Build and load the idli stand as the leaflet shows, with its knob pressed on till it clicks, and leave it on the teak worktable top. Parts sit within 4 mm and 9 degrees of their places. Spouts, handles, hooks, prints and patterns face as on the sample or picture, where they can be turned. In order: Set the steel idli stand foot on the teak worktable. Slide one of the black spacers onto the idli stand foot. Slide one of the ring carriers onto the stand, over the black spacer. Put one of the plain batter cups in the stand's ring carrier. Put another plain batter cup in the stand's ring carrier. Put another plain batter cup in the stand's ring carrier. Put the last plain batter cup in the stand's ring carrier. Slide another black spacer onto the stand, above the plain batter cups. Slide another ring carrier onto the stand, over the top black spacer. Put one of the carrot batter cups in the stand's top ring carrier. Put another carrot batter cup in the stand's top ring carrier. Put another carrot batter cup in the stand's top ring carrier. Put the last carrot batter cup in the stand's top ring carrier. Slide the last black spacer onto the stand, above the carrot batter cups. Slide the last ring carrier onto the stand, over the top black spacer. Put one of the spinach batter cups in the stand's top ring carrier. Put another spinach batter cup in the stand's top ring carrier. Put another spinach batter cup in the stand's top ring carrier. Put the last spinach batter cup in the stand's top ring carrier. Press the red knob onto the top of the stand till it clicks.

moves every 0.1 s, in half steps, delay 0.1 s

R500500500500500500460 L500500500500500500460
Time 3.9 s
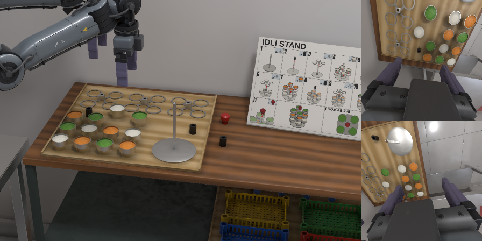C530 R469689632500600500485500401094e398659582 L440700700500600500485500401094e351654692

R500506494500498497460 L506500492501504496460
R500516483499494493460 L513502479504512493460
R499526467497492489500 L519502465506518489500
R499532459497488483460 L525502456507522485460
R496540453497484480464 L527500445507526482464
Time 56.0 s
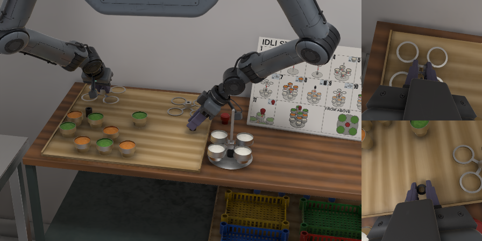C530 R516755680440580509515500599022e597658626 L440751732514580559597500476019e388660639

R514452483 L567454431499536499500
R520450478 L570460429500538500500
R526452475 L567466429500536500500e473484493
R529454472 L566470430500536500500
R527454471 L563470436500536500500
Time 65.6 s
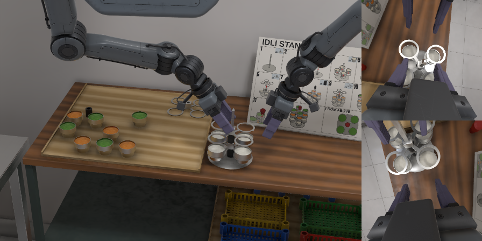C530 R571739647466594505515500599064e631617609 L545735647560579492486501401063e426668647

R398476499 L395496504500482508500
R397480497 L390510504500478508500
R394488497 L388518503500478508500
R394496497 L390520502500478508500e410472474
R395506499 L390520502500476508500e415468474
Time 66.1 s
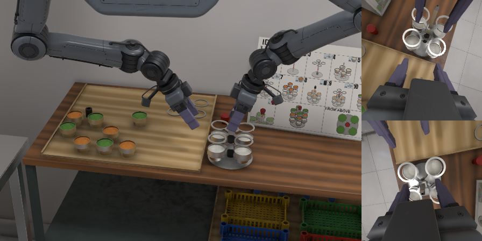C530 R543734647466594505515500599064e624631608 L516734649555584502503500400063e400665640

R394512500 L388520503498474510500e420466469
R394516497 L388520500497474508500e425462469
R397518497 L390520502497476508500
R397522497 L390520502497478508500
R397522497 L391520503499478507500
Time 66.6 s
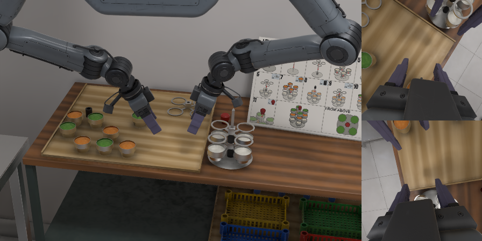C530 R514737647466594505515500599064e606652609 L485739650545588512527500404063e378655633

R397522497 L390520502499478507500
R398524496e421546519 L388520503497478508500
R400524497 L388520503497480508500
R401524499 L391520503496480507500
R401526496 L392522502496478507500
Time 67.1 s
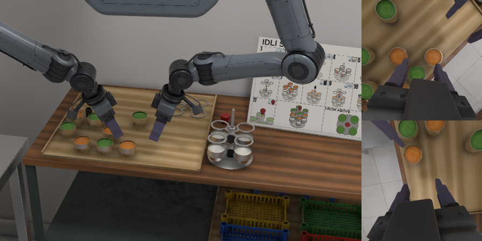C530 R486744646466594505515500599064e584666613 L454745651536592518546500411063e362642626

R414524498 L405522503496480507500
R438520499 L431520503497486506500
R466514500 L460514502499492501500e491486503
R487506501 L484506498499496501500
hold
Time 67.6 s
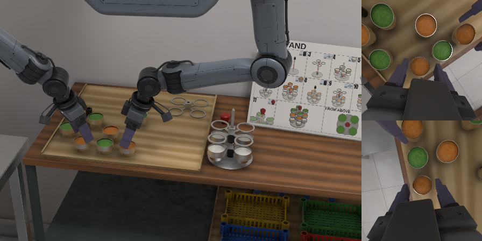C530 R465750646466594505515500599064e566672617 L432750652528594520559500419063e356633624

hold
hold
R500512497 L503512503
R501524499 L506524503
R503528500 L504528501
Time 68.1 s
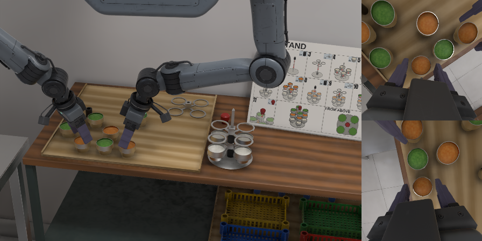C530 R465751646466594505515500599064e566672618 L432751652527594520559500419063e357634625

R500526500 L501524501
R497516500 L500514500
hold
hold
hold
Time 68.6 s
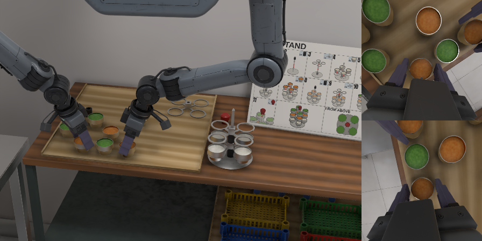C530 R465756646466594505515500599064e564672619 L433756652528594520559500419063e359637625

R501500499500500500487 L500500500501500499487
hold
R500500500
hold
hold
hold
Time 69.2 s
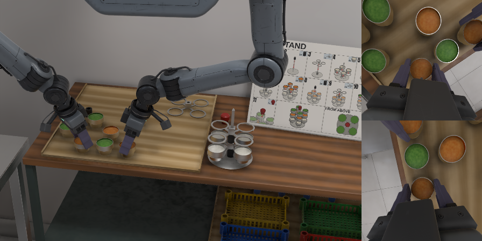C530 R465756646466594505515500599053e564672618 L433756652528594521559500419052e359637625

R500488500 L500490500
R501470501 L500470500
R518456507 L516452499
R546450519 L540438495
R575454531 L569438491
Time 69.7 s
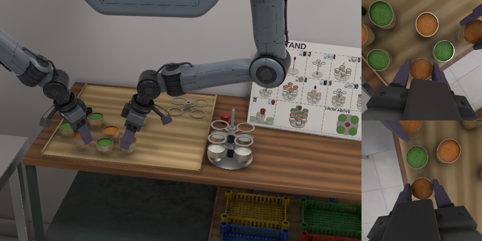C530 R466751647466594505515500599053e567671617 L434750652528594521559500419052e357634624

R589460536 L588452490
R594468539 L598466488e535548507
R597474542 L605476487
R597478542 L606484491
R597480542 L608488487
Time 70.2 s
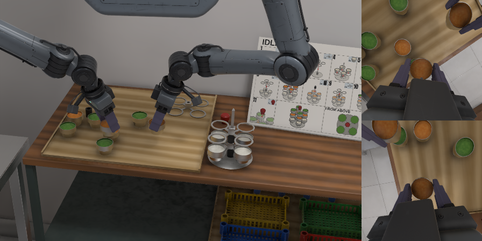C530 R490740656466594505515500599053e583667613 L457738649528594521559500419052e363643625

R599480541e559468515 L606490488
R599478541 L606492488
R600480539 L606492491e586556519
R599480535 L606490488
R600480531 L605488490
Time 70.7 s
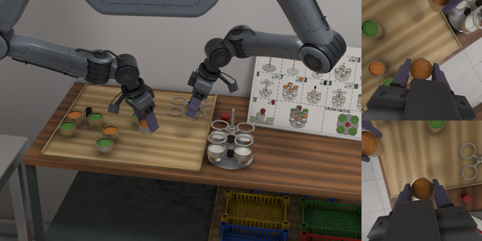C530 R518734667466594505515500599053e600657615 L487735645528594520559500419052e384660627

R603480525 L606488488
R600484508 L606488488
R595488486 L605488490
R577498456 L603492488
R553510428 L599498490
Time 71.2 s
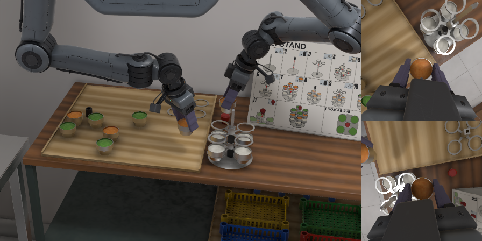C530 R545729670466594505515500599053e616642612 L516732642528594520559500419052e411670631

R536516428 L584502491
R532520452 L559508492
R524516482 L534508498
R511508494 L514504500
hold
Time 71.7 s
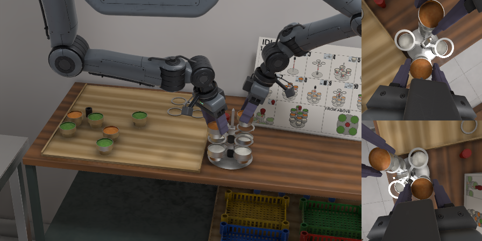C530 R557733656466594505515500599053e624630604 L536733640528594520559500419052e431672630

hold
hold
R499510501 L500510500
R499522501 L501522501
R500526500 L500526500
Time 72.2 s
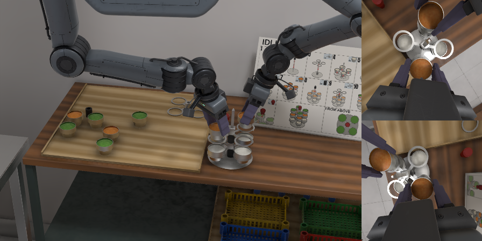C530 R557735656466594505515500599053e624631603 L536735640528594520559500419052e432672630

R503526500 L500524500
R501520499 L500518500
R500512500 L499512501
R500506500 L501506501
hold
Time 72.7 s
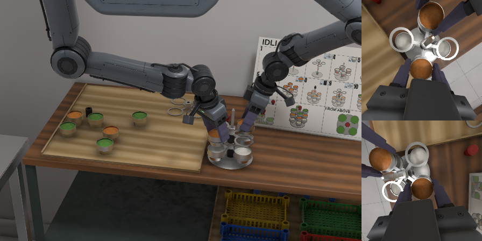C530 R557741656466594505515500599053e621635603 L536740640528594520559500419052e432672628

R500500500 L500500500
hold
R500500500500500500511 L500500500499502501511
hold
L500500500500500500500
hold
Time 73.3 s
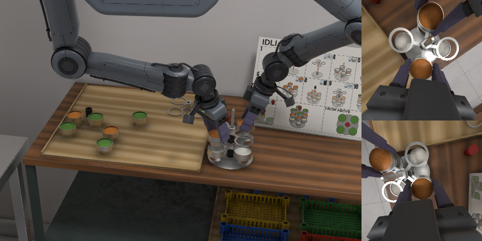C530 R557741656466594505515500599058e621635603 L537740640528594520559500419052e433672628

hold
hold
R500498500 L500498500
R500482500 L497482500
R499466504 L491462503
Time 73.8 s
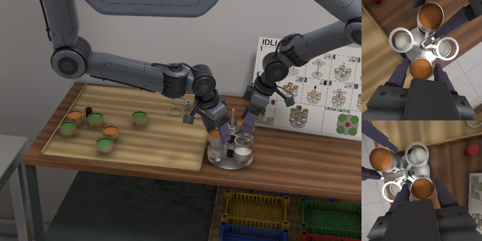C530 R557740656466594505515500599064e621635603 L536740640528594520559500419063e433672628

R491456517 L472456514
R476456532 L443462525
R451472545 L419476534
R430490549 L408490540
R416504537 L402500540
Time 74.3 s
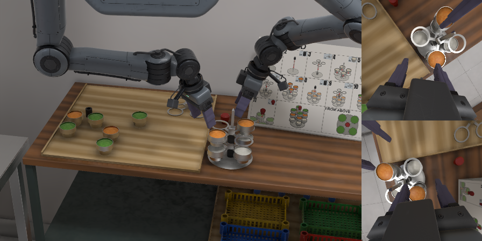C530 R550731664466594506515500599064e621636607 L523730646528594520559500419063e420672629

R409512522 L402504543e414484472
R408516509 L405510540e421480465
R407514502 L406514541e433480454
R407516496 L405518540e443478450
R407518493 L405520540e450478457
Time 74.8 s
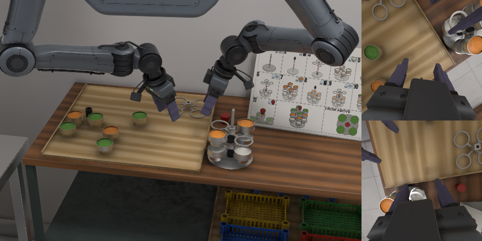C530 R524734668466594505515500599064e605653614 L496733658528594520559500419063e398667620

R407518493 L405522540
R408518492 L406522541
R408518495 L406520541
R407518496 L405520543
R407518496 L405518543
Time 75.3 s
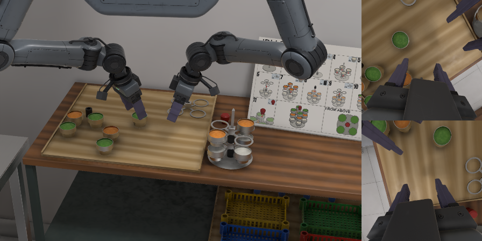C530 R499739667466594505515500599064e587665618 L470738670528594520559500419063e385661612

R407518499 L405518540
R409518502 L405518540
R408518500 L405516543
R407518499 L405518543
R408518498 L406520541
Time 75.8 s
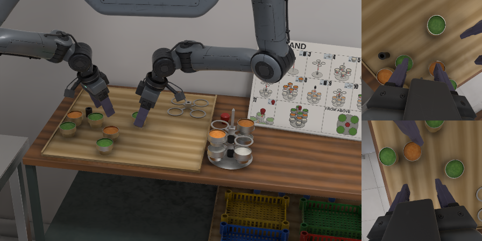C530 R473744667466594505515500599064e568671623 L444743682528594520559500419063e373653615

R412520499 L408520540
R419520501 L413520537
R436516501 L430520529
R458514502 L453518521
R482508501 L477510511
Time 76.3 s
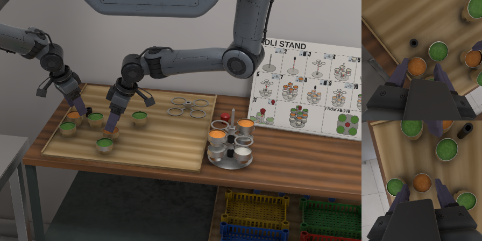C530 R451749667466594505515500599064e549671630 L422749692528594520559500419063e368648620

R496502501
hold
hold
R500512500 L504514499
R501524499 L506526497
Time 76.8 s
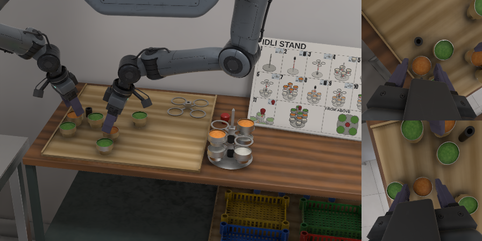C530 R450750667466594505515500599064e547671631 L420750692528594520559500419063e368648621

R501528499 L504530499
R501526501 L500526500
R500514503 L500514500
R500504500
hold
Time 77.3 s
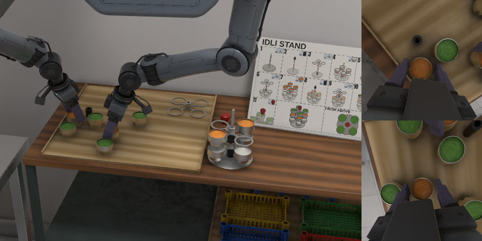C530 R450756668466594505515500599064e545671632 L421756692528594520559500419063e371651621

L500500500
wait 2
R501500499500500497487 L500500500500498500487
hold
R500500500500500500500
hold
R500500500
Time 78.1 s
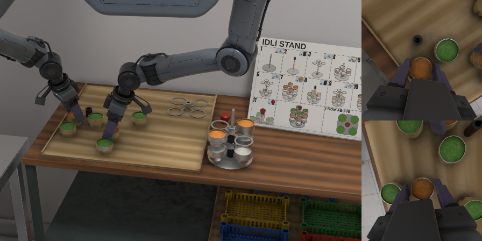C530 R450756667467594505515500599061e545671632 L420756692528594520559500420052e371651621

hold
R499490499 L500490500
R500474500 L500474500500502500500
R513460493 L514454497500506500500
R536450482 L534438492500512500500
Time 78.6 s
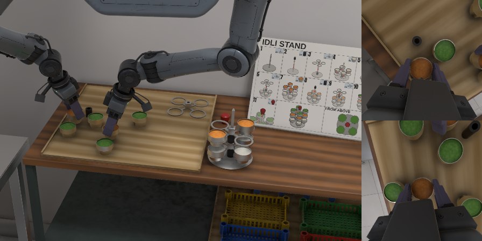C530 R450752667467594505515500599053e546671632 L421752692528594520558500419052e369650621

R560454470 L561438485500516500500
R577462461 L581448480500520500500
R585470459 L595462477500520500500
R588476459 L599474476500520500500
R590482457 L601482474500518500500
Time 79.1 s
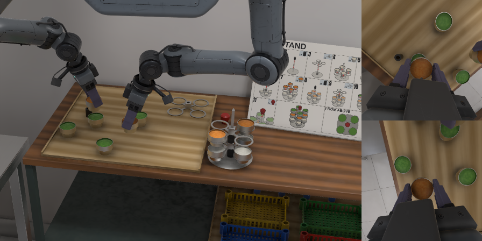C530 R469742658467594505515500599053e564672621 L441738686530594515544500410052e369649622

R590484457 L601488474500518500500
R588486456 L602492473500518500500
R587488451e589460474 L601496474500518500500
R584488449 L601498474499516499500
R584488446 L601498474499516499500
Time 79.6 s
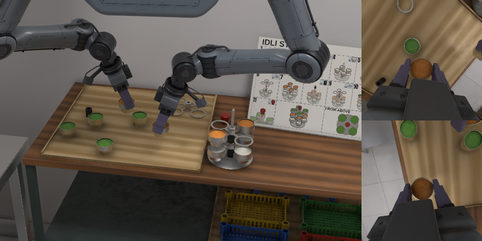C530 R493737644467594505515500599053e589664611 L468736679533594510528501404052e382659626

R584488446 L602496473500518500500
R584488446 L601494471500518500500
R587488451 L601494474500518500500
R588488453 L599492473500518500500
R591488459 L601490474500518500500
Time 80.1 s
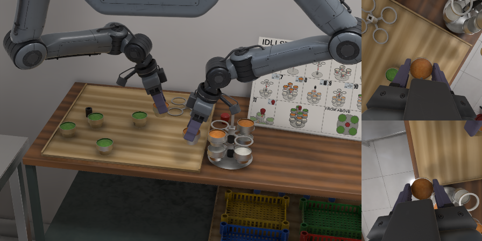C530 R517734630467594505515500599053e611647604 L496735671534594504512500401052e401668631

R594488467 L599490473500518500500
R593488490 L599490473500518500500
R589490517 L599492473500518500500
R580496542 L598496474500516500500
R567502560 L592500474500516500500
